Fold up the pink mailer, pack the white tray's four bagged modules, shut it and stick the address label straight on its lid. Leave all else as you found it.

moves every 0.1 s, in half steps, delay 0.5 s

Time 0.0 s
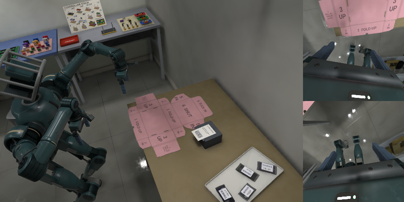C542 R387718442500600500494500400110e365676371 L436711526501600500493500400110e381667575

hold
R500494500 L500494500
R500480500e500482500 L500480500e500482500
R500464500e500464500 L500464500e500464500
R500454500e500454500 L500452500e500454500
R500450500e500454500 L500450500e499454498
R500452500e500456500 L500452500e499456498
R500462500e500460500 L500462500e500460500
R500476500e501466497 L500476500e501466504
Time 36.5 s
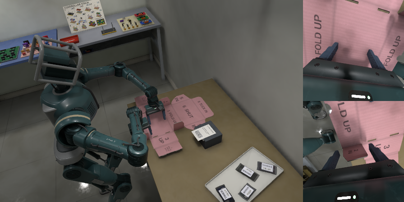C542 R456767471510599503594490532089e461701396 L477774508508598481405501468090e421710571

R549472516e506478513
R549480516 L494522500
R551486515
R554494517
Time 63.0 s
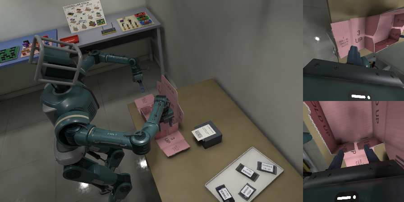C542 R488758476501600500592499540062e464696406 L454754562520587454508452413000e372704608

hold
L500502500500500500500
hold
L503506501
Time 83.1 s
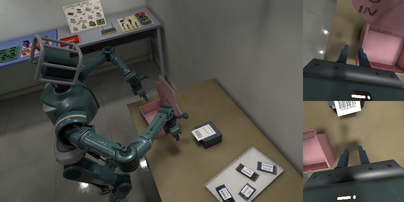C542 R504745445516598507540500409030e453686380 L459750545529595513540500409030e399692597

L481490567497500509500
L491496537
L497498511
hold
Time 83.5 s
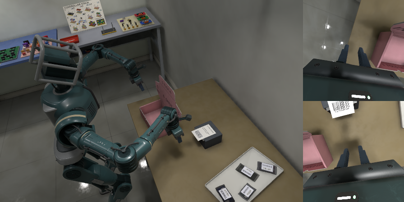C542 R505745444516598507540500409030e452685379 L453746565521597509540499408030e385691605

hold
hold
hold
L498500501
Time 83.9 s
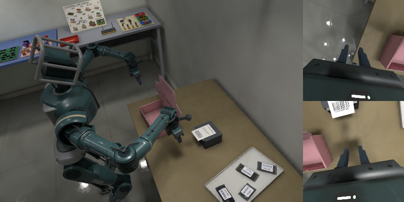C542 R505745444516598506540499409030e453685379 L449745577516598507540500408030e375690608

hold
hold
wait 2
B500496503
B502492508
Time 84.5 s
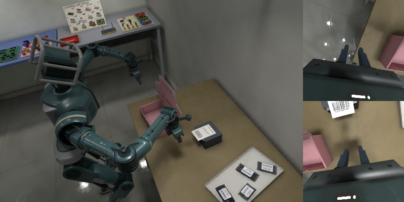C542 R505745444516598506540499409030e453685379 L449745577516598507540500408030e375690608

R502500499 B503487512
B504484515
R500500500 B505480519
B506477523
B507473526
B508470528
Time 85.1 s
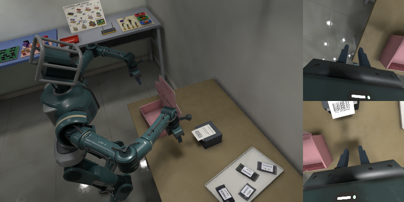C542 R506745444516598507541499409030e454686379 L449744577516598507541500409030e374690607

B509468530
B509466532
B509464534
B510463535
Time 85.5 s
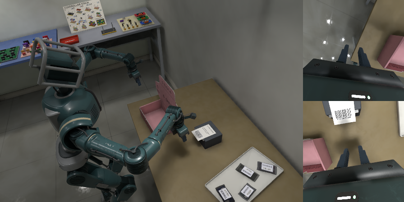C542 R512745445516598507546499411030e464685377 L447745574516598508546500411030e372690600

B510463536
B510463536
B510462536
B510463535
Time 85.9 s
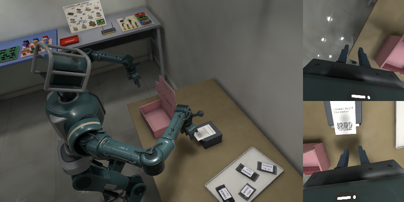C542 R522745447515598509554499416030e480685375 L446745570515598510554500416030e368690589

B510464534
B509466533
B509468531
B508470528
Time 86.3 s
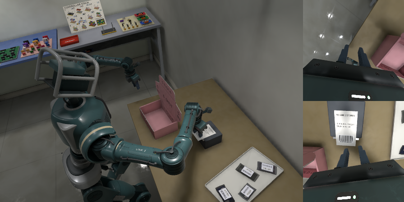C542 R533745450514598510563499422030e499685374 L444745564514598511563500422030e365690575

B507473525
B506477522
B505480519
B504483516
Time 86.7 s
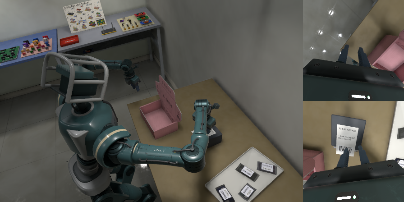C542 R544745455513598512571499429030e518685376 L444745559512598513570500429030e363690561

B503487512
B502492508
B501496504
hold
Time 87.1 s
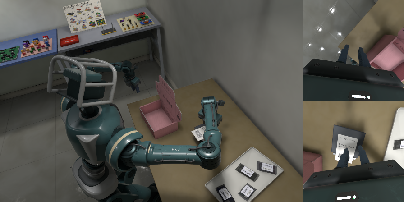C542 R552745459512598513576499436030e534685379 L443744554511598514576500435030e363690549

hold
R501500497500498500532
R512504479498484501500
R525508459496468499500
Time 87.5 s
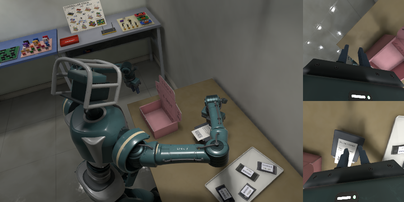C542 R555745461511598513579499438030e539685380 L443745553511598514578500438030e363690546

R530510450496462499500
R530510450496462499500
R528510451494462500500
R528508451494460500500
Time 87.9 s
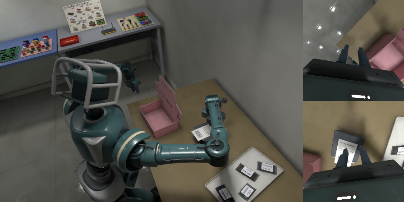C542 R556745460510599513582499442043e539686378 L443745553511598514578500438030e363690546

R530508450494460500500
R530510449496462499500
R530510450495462497500
R530510450493460498500
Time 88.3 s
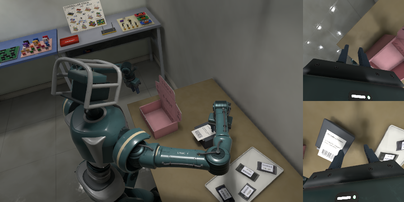C542 R562747449507599512595497468062e537688370 L443745553511598514578500438030e363690546

R528510451494460500500
R528510451496462499500e493496483
R530510450496462499500
R530508450493460498500
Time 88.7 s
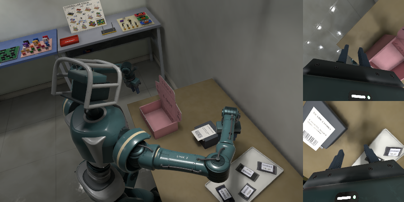C542 R569749438504599510600496496062e536689364 L443745553511598514578500438030e363690546

R528510451494460500500
R528508451494462500500
R530510449496462499500
R530510450495462497500
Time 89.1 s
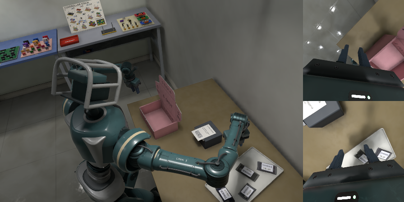C542 R575751427501600507597497525062e534689361 L443745553511598514578500438030e363690546

R528510451493460498500
R527508454494464500500
R518504471496478501500
R505502490500492500500
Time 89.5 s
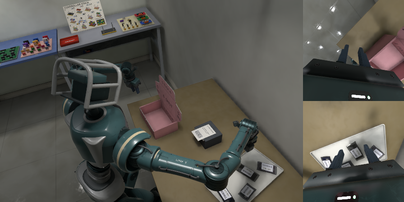C542 R581753418500600504587498549062e534690359 L443745553511598514578500438030e363690546

hold
R500500500499500498500
hold
hold
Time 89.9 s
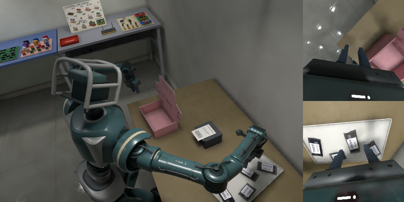C542 R587755408499600500571500571062e533690357 L443745553511598514578500438030e363690546

hold
hold
hold
R501500502
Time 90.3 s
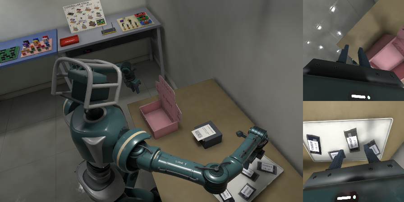C542 R587755407500600500569500572062e533691357 L443745553511598514578500438030e363690546

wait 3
R496532499
R494562500
R494576502
R494572502e506510511
R496558501
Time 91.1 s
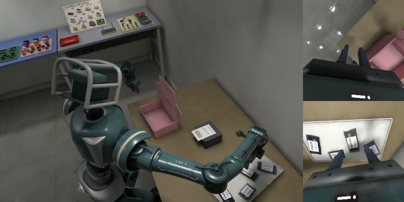C542 R587755408500600500569500572062e533691357 L443745553511598514578500438030e363690546

R500540500
R500522500
hold
hold
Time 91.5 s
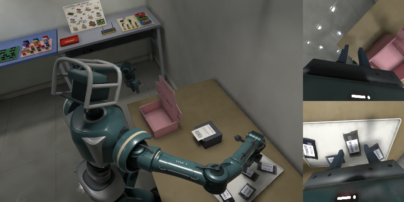C542 R586766408500600500569500572062e533693358 L443745553511598514578500438030e363690546

R500500500500500500496
hold
R500500500500500500496
hold
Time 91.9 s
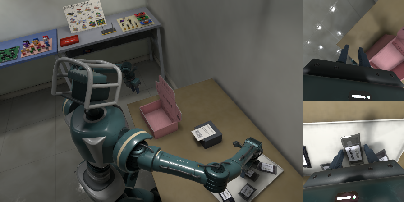C542 R586775408500600500570500572062e534695360 L443745553511598514578500438030e363690546

R500500500500500500496
hold
R500500500500500500496
hold
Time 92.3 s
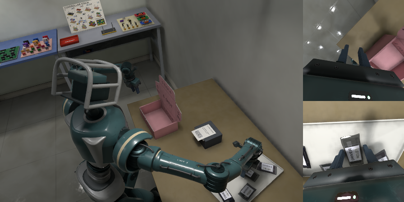C542 R586775408500600500570500572054e534695360 L443745553511598514578500438030e363690546

R500500500500500500496
hold
R500500500500500500496
hold
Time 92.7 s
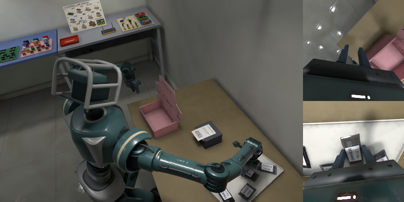C542 R586775408500600500570500572048e534695360 L443745553511598514578500438030e363690546

R500500500500500500505
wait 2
R498464501500502500500
R492430502500506500500
R477420514500518500500
R460432527501530502500
R443456539501536502500
R430478545501538502500
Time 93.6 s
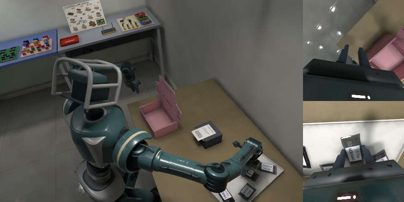C542 R585775408500600500570500572047e534695360 L443745553511598514578500438030e363690546

R425490549500538500500
R423492550501538502500
R422492552501538502500e506494511
R423492550501538502500e507492517
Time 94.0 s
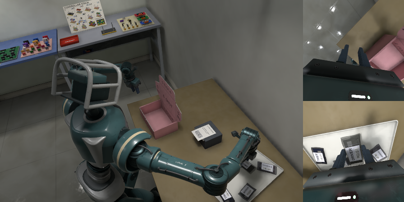C542 R578758413500600500582500557047e532691355 L443745553511598514578500438030e363690546

R423494550501538502500e509492522 Le499498498
R423494550501538502500
R424492551501538502500
R424492551501538502500
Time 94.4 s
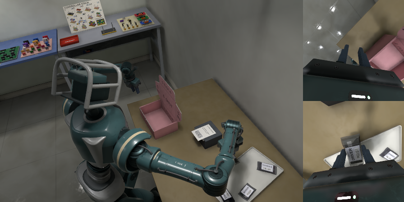C542 R563756422500600500594500535047e532691355 L443745553511598514578500438030e363690546

R423494550501538502500
R423492550500538500500
R424492551500538500500e516490558 Le499500498
R424492551501538502500e514490563
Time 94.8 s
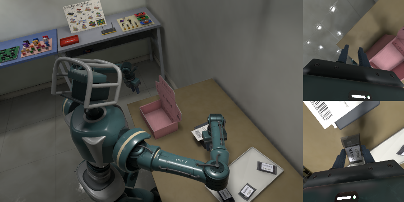C542 R545754435500600500600500504047e534689361 L443745553511598514578500438030e363689546

R423492550501538502500e511490566
R423492550501538502500
R423492550501538502500
R423492550501538502500
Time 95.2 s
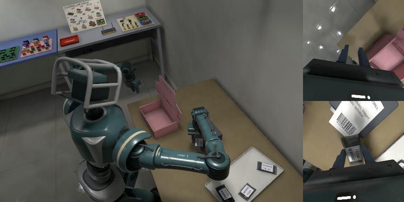C542 R530753444501600500598499479047e537689368 L443745553511598514578500438030e363689546

R424492551500538500500
R428494557500538500500
R434494563501538502500
R442496569501538502500
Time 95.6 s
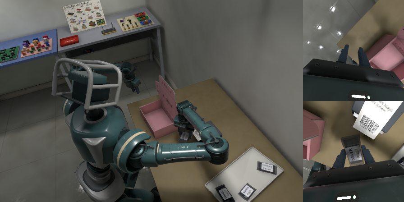C542 R512751456500600500586500450047e540687387 L443744553511598514578500438030e363690546

R450498575500538500500e475494586
R458498580502538499500e468492584
R462498584502534499500
R463498587501528502500
